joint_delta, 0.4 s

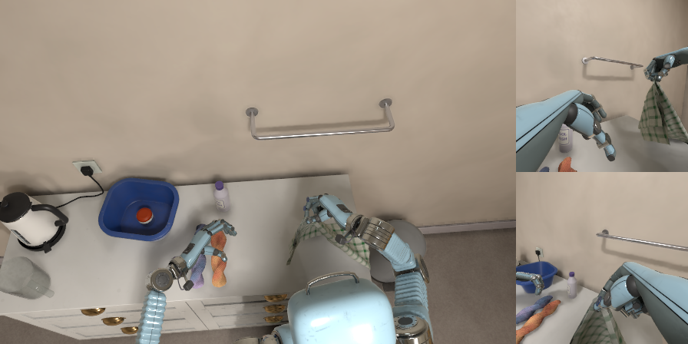R joints 42 30 -9 140 50 -100 64, 432 -14 1151, -13 52 -84, 97 24 -1, 0, tips 18 78 126, 18 96 125, 7 70 72, -10 65 58, -22 62 51. L joints -16 61 15 114 123 -46 -19, 401 250 1043, -9 -70 -71, -90 36 -24, 70, tips 16 -45 128, 25 -132 128, 7 -132 127, -11 -133 123, -28 -136 106. Torso joints 444. Camera -44 156 2232, 52 -2 -86, -7 -100 -2

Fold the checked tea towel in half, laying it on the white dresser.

R546587601451664541527500t499515494i503484495m500500496r500500500l501500500 L497479450519530560610501t500501500m500500500r500500500l500500500
